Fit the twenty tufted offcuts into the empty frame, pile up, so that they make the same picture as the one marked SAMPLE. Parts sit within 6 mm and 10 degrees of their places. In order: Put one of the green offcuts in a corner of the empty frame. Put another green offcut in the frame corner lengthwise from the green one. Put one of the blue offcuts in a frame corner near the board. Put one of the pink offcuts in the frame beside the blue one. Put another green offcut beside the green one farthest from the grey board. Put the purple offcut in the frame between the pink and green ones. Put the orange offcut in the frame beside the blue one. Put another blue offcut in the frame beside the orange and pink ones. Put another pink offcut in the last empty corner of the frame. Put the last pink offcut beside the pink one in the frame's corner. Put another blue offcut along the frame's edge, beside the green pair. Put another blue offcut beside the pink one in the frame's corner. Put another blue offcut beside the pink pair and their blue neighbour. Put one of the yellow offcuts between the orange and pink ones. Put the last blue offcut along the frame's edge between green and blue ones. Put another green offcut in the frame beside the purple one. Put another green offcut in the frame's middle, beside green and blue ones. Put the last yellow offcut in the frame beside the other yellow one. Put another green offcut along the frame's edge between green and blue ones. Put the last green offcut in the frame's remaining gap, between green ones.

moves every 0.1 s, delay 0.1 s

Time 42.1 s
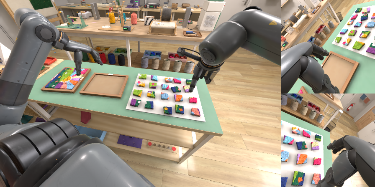C546 R560576338500600499558501581096t517487622i529606624m506607625r482607621e604533250 L440569358500600500441500419096t517513622i529394623m506393625r482393621e392579280 E536546

hold
R500498500 L500498500
R500492500e500492500 L500492500e500492500
R500484500e500484500 L500484500e500484499
R500478499e500479500 L500478499e500479500
R500475499e500477500 L500475499e500477502
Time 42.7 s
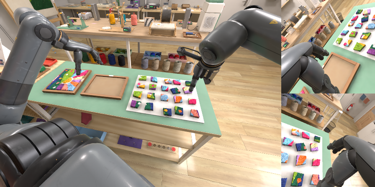C546 R560575338500600499558501581096t517487622i529606624m506607625r482607621e604534250 L440569358500600500441500419096t517513622i529394623m506393625r482393621e392580281 E536546

R500474500e500476500 L500474500e500476503
R500478500e500478500 L500478500e500478501
R500480500e500480500 L500479500e500480500
R501479500e500480500 L500479500e500479500
R501480500e500479500 L500480500e500479499
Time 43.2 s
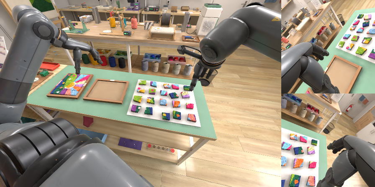C546 R560574338500600499558500581096t517487622i529606624m506607625r482607621e604534250 L440567358500600500441500419096t517513622i529394623m506393625r482393621e392580281 E536546

R500480499e500479500 L500480499e500480499
R500480499e500480500 L500481499e500480499
R500485500e501482500 L500485500e500482497
R500492500e501489500 L500492500e500489497
hold
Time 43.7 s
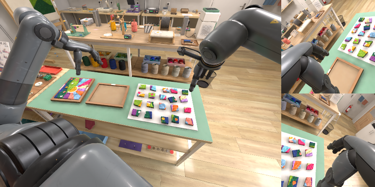C545 R560576338500600499558501581096t517487622i529606624m506607625r482607621e604534250 L440569358500600500441500419096t517513622i529394623m506393625r482393621e392580281 E536546

hold
hold
hold
L499499500
L494501502498498500500
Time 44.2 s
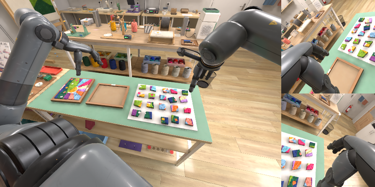C546 R560576338500600499558501581096t517487622i529606624m506607625r482607621e604533250 L440569358500600500441500419096t517513622i529394623m506393625r482393621e392579280 E536546

L488504505497494500500
L479509509496490499500
L470512512496487499500
L462514514496484500500
L456516516496482501500
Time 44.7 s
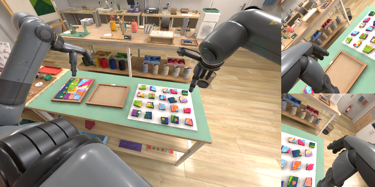C546 R560576338500600499558501581096t517487622i529606623m506607625r482607621e604533250 L428573363502600494456496410096t517513622i529394623m506393625r482393621e392579279 E536546

L454517517496481501500
L455518517496480502500
L455518518497480502500e497492498
L454517518497481502500
L454517517496481503500
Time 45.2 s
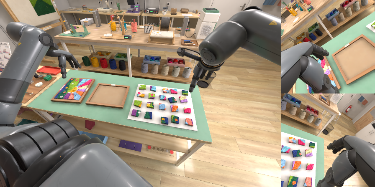C546 R560576338500600499558500581096t517487622i529606624m506607625r482607621e604533250 L403583372504599487491487401096t517513622i529394623m506393625r482393621e391578277 E536546

L454517517496480503500
L455517518496480503500
L455517518496481504500
L455517518496481504500
L455517518496481504500e503483521
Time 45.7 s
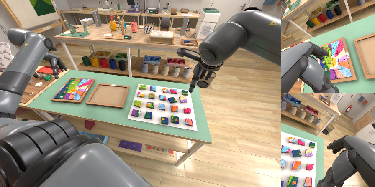C546 R560576338500600499558500581096t517487622i529606623m506607625r482607621e604533250 L378593382505598480528479406096t517513622i529394623m506393625r482393621e390572283 E536546

L455517518496481505500e505480525
L456517518496482505500
L461515517496484504500
L467511514497486504500
L475506510499489504500
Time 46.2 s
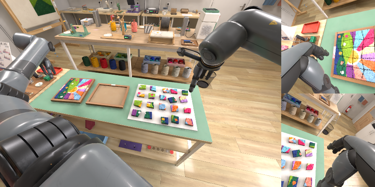C546 R560576338500600499558500581096t517487622i529606623m506607625r482607621e604533250 L354602390507596472559473424096t517513622i529394623m506393625r482393621e395562299 E536546

L484504506500493503500
L492501503
hold
L500499501
hold
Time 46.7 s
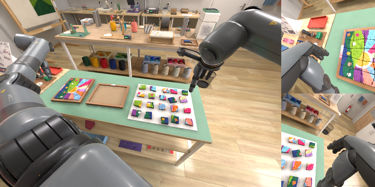C545 R560576338500600499558500581096t517487622i529606623m506607625r482607621e604533250 L348604393507596472566475429096t517513622i529394623m506393625r482393621e401559308 E536546

hold
B500500501
B496500508
B489500521
R498499499 L498500498 B482499537
L495500496 B475499550
B469498560
